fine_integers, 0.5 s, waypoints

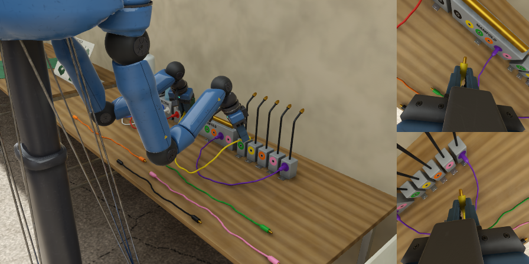R 549 -209 191, 37 -20 -91, -47 -88 1, 14. L 538 131 190, 36 19 -91, 47 -88 0, 14. Base. Camera -422 -1090 822, 59 69 -43, 76 -65 0
54874,-20929,19057,28761,-7240,6294,1372,53796,13072,19040,-28858,-7194,-6218,1365,0,0,0

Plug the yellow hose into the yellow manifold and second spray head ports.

60993,-14714,13354,30605,-2027,5757,0,60868,18343,13313,-30597,-1981,-5715,0,1,29,-1
